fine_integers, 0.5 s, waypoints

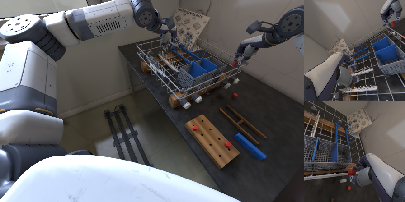R 670 -243 232, -1 -3 -100, 98 20 -1, 7, tips 16 32 124, 15 63 125, 6 45 63, -10 43 56, -22 41 51. L 655 88 267, 22 -12 -97, -85 47 -25, 20, tips 15 -29 124, 23 -64 125, 6 -65 125, -10 -40 66, -21 -39 60. Base. Camera 122 21 513, 59 17 -79, 28 -96 0
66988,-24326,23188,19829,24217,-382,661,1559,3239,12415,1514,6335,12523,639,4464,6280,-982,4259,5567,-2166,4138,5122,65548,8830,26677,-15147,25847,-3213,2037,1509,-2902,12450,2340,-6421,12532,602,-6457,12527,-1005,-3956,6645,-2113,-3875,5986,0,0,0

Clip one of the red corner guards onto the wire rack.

75006,-31513,24288,21584,22555,-567,0,1636,4303,12119,1656,5293,12241,637,4474,6286,-998,4243,5563,-2116,4097,5164,65573,8856,26639,-15149,25848,-3216,2028,1490,-2848,12449,2326,-6489,12544,591,-6484,12573,-1011,-3971,6650,-2086,-3861,5984,-12,0,-2
